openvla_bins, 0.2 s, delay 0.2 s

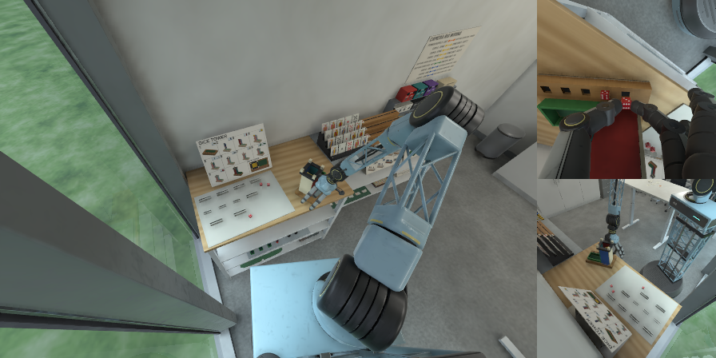R 282 76 1215, -22 42 88, -61 64 -46, 12, tips 0 -19 176, 30 106 171, 0 16 178, -30 107 170. Camera 1088, 0 -60 -80

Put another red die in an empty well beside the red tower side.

128 128 128 128 128 128 0 128 128 128 128 128 128 128 128 128 128 128 128
